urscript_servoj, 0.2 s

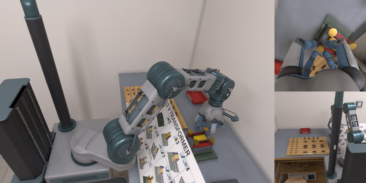R joints 32 -47 29 86 1 65 -155, 620 27 101, 0 -1 -100, -98 18 0, 32, tips 0 -25 157, 25 0 157, 0 26 157, -26 0 157. Torso joints 576. Base. Camera 186 -508 764, 13 79 -60, 99 -15 2
servoj([0.5513, -0.8262, 0.5048, 1.4973, 0.0214, 1.1398, -2.7046])
rq_move(204)
set_thumb([0.000, -0.025, 0.157])
set_index([0.025, 0.000, 0.157])
set_middle([0.000, 0.026, 0.157])
set_ring([-0.026, 0.000, 0.157])
set_torso([0.576])
set_base([0.000, 0.000, 0.0000])

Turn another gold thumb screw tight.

servoj([0.5385, -0.8102, 0.5008, 1.5040, 0.0215, 1.1383, -2.5787])
rq_move(247)
set_thumb([0.000, -0.015, 0.157])
set_index([0.014, 0.000, 0.157])
set_middle([0.000, 0.014, 0.157])
set_ring([-0.015, 0.000, 0.157])
set_base([0.000, 0.000, 0.0003])
